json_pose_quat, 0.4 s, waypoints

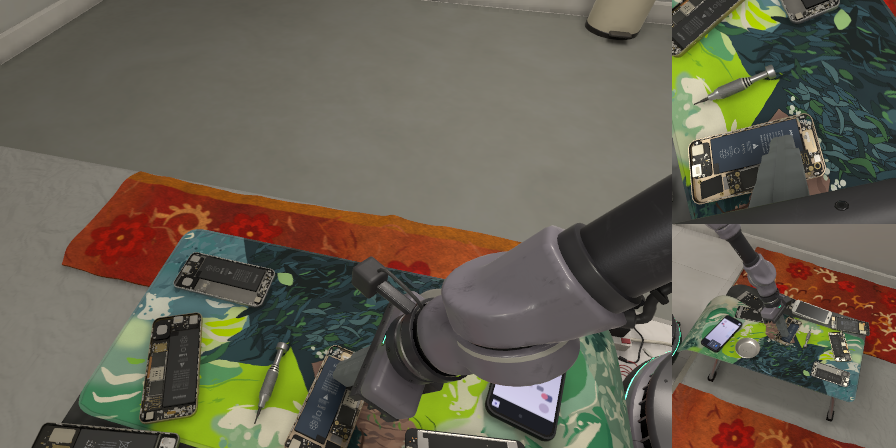R 396 535 447, 38 26 -89, 57 -82 0, 0. Camera 232 648 941, 57 -34 -75, -51 -86 0
{"arm": {"position": [0.396, 0.535, 0.447], "rotation": [0.067, -0.928, -0.289, -0.225], "gripper": 0.000}}

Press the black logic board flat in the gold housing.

{"arm": {"position": [0.394, 0.535, 0.445], "rotation": [0.066, -0.929, -0.285, -0.225]}}
